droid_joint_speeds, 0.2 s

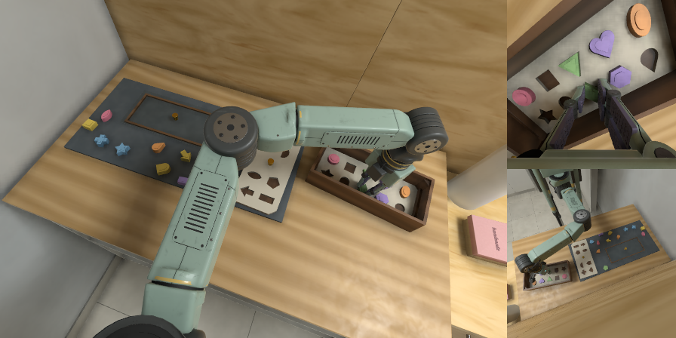R joints -11 98 90 83 82 91 -32, 724 -300 35, 0 0 -100, -66 -75 0, 21. Torso joints 617. Base. Camera 321 -78 660, 48 12 -87, 33 -94 5

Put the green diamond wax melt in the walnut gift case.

[0.00, 0.00, 0.00, 0.00, 0.00, 0.00, 0.00, 0.70, 0.000, 0.000, 0.000, 0.00]
